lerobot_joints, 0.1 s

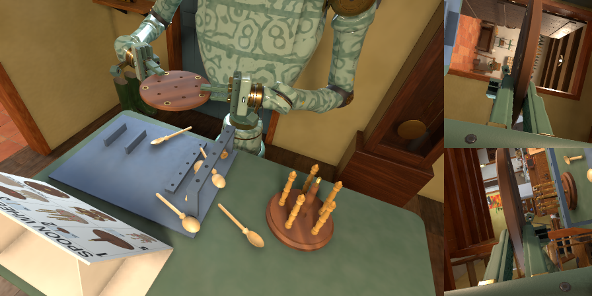R joints -33 38 9 127 -69 57 -14, 291 -189 224, 43 90 0, 0 0 -100, 13. L joints -10 16 -29 128 86 -46 -138, 300 -40 223, 34 -94 0, 0 0 100, 12. Torso joints 469. Camera 833 224 581, -68 -25 -69, -41 91 6
{"right_j1.pos": -32.5, "right_j2.pos": 38.2, "right_j3.pos": 9.5, "right_j4.pos": 127.4, "right_j5.pos": -69.2, "right_j6.pos": 56.9, "right_j7.pos": -14.3, "right_grip.pos": 11, "left_j1.pos": -10.2, "left_j2.pos": 15.6, "left_j3.pos": -29.1, "left_j4.pos": 127.6, "left_j5.pos": 85.5, "left_j6.pos": -46.0, "left_j7.pos": -137.6, "left_grip.pos": 11, "t1.pos": 469.3}

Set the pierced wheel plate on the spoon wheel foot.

{"right_j1.pos": -32.4, "right_j2.pos": 37.9, "right_j3.pos": 9.3, "right_j4.pos": 127.0, "right_j5.pos": -69.0, "right_j6.pos": 57.3, "right_j7.pos": -15.1, "right_grip.pos": 40, "left_j1.pos": -10.2, "left_j2.pos": 15.5, "left_j3.pos": -29.1, "left_j4.pos": 127.6, "left_j5.pos": 85.4, "left_j6.pos": -46.0, "left_j7.pos": -137.6, "left_grip.pos": 0, "t1.pos": 469.3}
